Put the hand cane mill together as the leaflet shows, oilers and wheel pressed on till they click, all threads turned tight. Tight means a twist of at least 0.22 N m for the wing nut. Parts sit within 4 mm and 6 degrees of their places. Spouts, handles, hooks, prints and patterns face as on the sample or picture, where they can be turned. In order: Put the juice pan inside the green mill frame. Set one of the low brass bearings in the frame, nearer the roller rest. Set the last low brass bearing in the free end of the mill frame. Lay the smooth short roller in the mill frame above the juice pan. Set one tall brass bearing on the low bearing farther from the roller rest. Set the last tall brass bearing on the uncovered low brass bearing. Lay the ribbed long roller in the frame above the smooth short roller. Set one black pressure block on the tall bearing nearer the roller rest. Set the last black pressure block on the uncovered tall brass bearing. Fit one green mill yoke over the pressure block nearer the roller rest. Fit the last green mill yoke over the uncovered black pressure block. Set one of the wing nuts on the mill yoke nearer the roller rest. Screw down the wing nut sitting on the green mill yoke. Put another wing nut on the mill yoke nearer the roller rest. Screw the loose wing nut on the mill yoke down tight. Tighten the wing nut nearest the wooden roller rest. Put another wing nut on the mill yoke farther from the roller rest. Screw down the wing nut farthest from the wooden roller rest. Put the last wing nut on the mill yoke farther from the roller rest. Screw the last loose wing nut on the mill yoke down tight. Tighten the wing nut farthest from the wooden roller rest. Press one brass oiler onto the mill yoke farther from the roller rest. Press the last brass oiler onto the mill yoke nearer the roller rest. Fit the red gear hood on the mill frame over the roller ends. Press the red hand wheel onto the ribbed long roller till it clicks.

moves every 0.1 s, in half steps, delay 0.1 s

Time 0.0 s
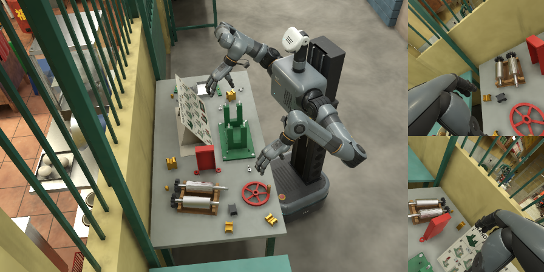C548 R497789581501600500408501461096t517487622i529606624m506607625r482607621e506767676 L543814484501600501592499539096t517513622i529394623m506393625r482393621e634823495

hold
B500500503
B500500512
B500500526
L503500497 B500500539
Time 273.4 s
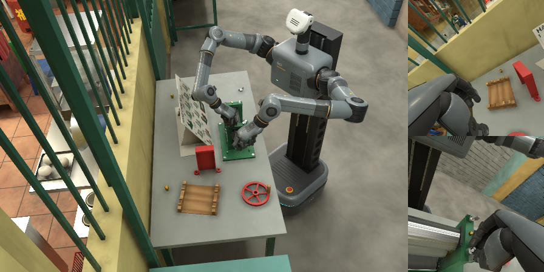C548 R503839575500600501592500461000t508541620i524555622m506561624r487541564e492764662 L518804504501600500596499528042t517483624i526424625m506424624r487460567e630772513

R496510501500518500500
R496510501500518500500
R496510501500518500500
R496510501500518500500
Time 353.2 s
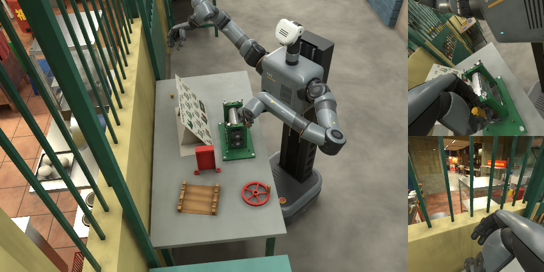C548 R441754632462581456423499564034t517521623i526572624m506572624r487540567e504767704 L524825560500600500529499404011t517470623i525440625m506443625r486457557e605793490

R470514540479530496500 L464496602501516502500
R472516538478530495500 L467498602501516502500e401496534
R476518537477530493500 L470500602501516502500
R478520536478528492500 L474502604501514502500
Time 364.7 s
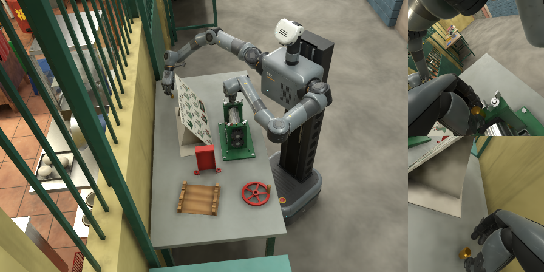C548 R414879696500600500465500406034t517521623i526572624m506572624r487540567e491786699 L510840618499600501505501400008t516468623i525441625m506446624r486458557e555798516

R500512500 Lt508454473i498526487m500522486r500499500
R502524499 Lt506459479i498523490m500519489r500499499
R502532499 Lt505465484i498519492m500516491
R503534500 Lt504472489i499516494m500513493
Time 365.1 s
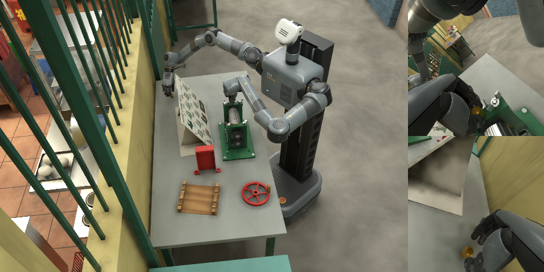C548 R414883696500600500465500406034t517521623i526572624m506572624r487540567e490788698 L510840618499600501505502400009t516468623i525441625m506445624r486457556e555798516

R501528502 Lt503478493i499512496m500510495
R500518500 Lt502481494i499511496m500509495
R502510499 Lt502482495i499510497m500508496
Lt502483495i499509497m500507496
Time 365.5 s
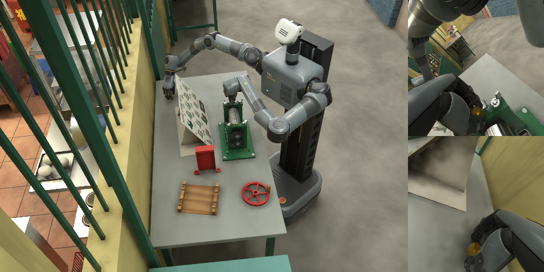C548 R415888696500600500465500406034t517521623i526572624m506572624r487540567e489792697 L510840618499600501505501400010t517470623i525441625m506445625r486457556e555798517

Lt501484495i499508497r500500501
Rt500502500i500499500m500498500 Lt501488497i500506498m500505497
Rt500504500i500496500m500496500 Lt500496499i500502499m500502499r500501500
Rm500496500 Lt500501500i500499500m500499500r500500499
Rt500504500i500497500m500496500 Lt500501500i500499500
Ri500497500m500496500 Lt500501500i500498500m500498500
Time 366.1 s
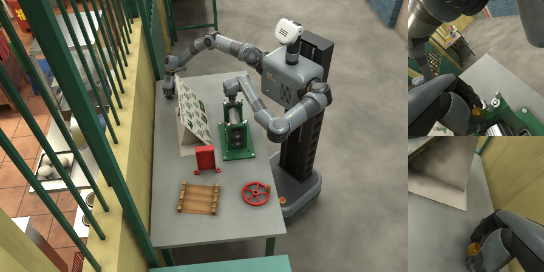C548 R415888696500600500465500406027t517525623i526569624m506568624r487540567e489792697 L510839618499600501505501400014t516472624i525439625m506444625r486457556e555798517

Rt500503500i500497500m500496500 Lt500502500i500498500m500498500
Rt500503500i500497500m500496500 Lt500505500i501495500m500493500r500501502
Ri500497500m500496500 Lt501508499i501492500m500486499r500502506
Rt500503500i500497500m500496500 Lt501504500m500489500r500502507
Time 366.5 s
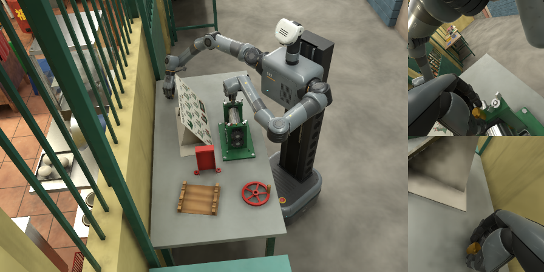C548 R415888696500600500465500406020t517528623i525565624m506563624r487540567e489792697 L511839618499600501505501400022t516475624i525435625m506439625r486458557e555798517

Rt500503500i500497500m500496500 Lt501500500m500494500r500502507
Rt500503500i500496500m500496500 Lt500498500r500501505
Rt500499500m500501500 Lr500500504
Rt500501500i500501500m500499500 Lr500500502
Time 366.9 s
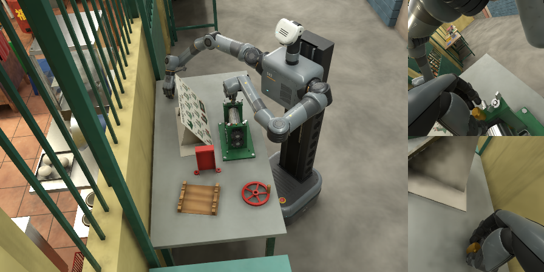C548 R415888696500600500465500406015t517530624i525562625m506560625r487540567e489792697 L511839618499600501505501400030t517477623i526430625m506430625r487460565e555798517

Rt500506499i500500499m500498499r500500499
Rt501510498i500498499m500496498r500500497
Rt501508498i500497499
R500498500i500496499m500496498r500500497
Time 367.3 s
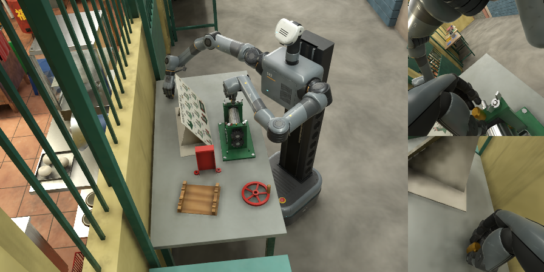C548 R415888696500600500465500406013t517532623i525563624m506560624r487540564e489792697 L511839618499600501505501400030t517477623i526430625m506430625r487460566e555798517

R500492500r500500497 L502494499
R500482497500498500500t500507498m500495499r500500497 L502484499
R498462491500496500500i500496499r500500497 L502470499500498500500
R495444484499492498500r500500497 L503456495500494500500
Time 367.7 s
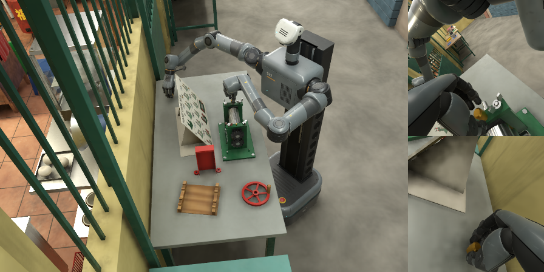C548 R414884696500600501467500406012t517532623i525562624m506559625r487540561e490789698 L511836618499600501506501400030t517477623i526430625m506430625r487460566e555796516

R493424475500482500500t500508498 L505438488500488500500
R493412469500474500500i500496499r500501498 L510426481502480499500
R496406464500470500500t501509498m500495498 L514418473503472500500e528454472
R498404460499466498500t501510497i500495499r500501499 L519412466501468502500
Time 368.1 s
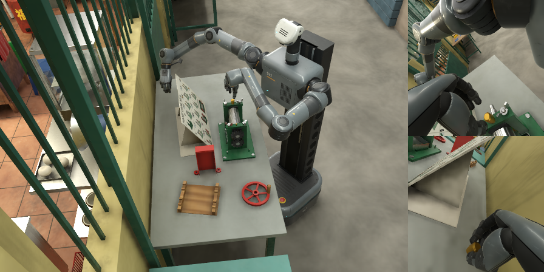C548 R413866689499600500484500401012t517532623i525562624m506559625r487541558e491783699 L512821614499600502520502402030t517477623i526430625m506430625r487460566e559789512

R501406458499464498500m500494497r500501499 L523410465501468502500
R503408453502464499500t501511497i500494499r500501499 L525410467502468499500
R506410451502462499500r500501499 L523410471503466500500
R510412446500462500500 L519408476503466500500
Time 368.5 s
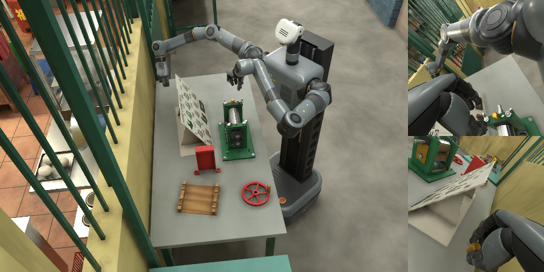C548 R413848680499600501508501400012t517532623i525562625m506559624r487542557e491780698 L517803608498600503541504409030t517477623i526430625m506430625r487460566e565781507

R514414442500464500500 L517406483503468500500e529440497
R520416439500464500500 L515404490500468500500e525432505
R525420436500464503500 L512414498501472502500
R526422434501464504500 L508426501501478502500
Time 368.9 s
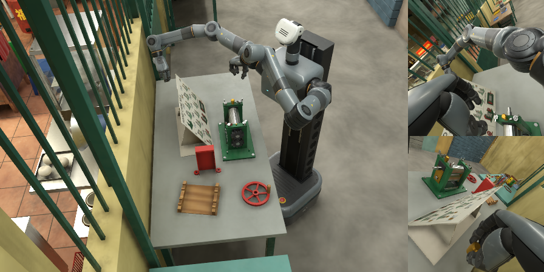C548 R417827666497600501538502408012t517532623i525562625m506559624r486543556e491775695 L520781605495600504564506423030t517477623i526430625m506430625r487460566e573765507

R531426431501464504500 L506446501500484500500
R534430425501466504500 L503466500500490500500
R539434424499466506500 L500484500
R542436425499466506500
